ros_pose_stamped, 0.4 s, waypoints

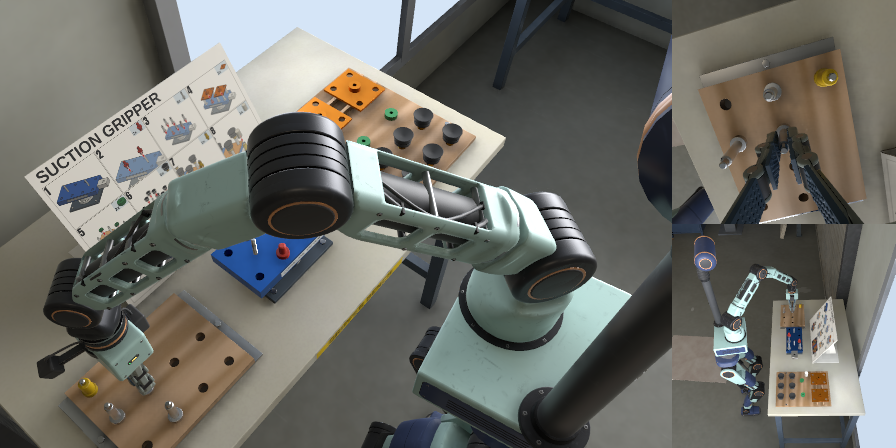R 484 339 868, 0 0 -100, 99 -15 0, 12. Base. Camera 43 483 1794, 29 -50 -82, -86 -51 0
pose: {position: {x: 0.4837, y: 0.3390, z: 0.8680}, orientation: {x: -0.758, y: -0.652, z: -0.001, w: 0.002}}
gripper: {position: 0.0121}
base: {forward: 0.0000, left: 0.0000, turn_left: 0.000}

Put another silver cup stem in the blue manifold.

pose: {position: {x: 0.4840, y: 0.3391, z: 0.9121}, orientation: {x: -0.759, y: -0.651, z: -0.001, w: 0.002}}
gripper: {position: 0.0003}
base: {forward: -0.0002, left: 0.0001, turn_left: 0.000}
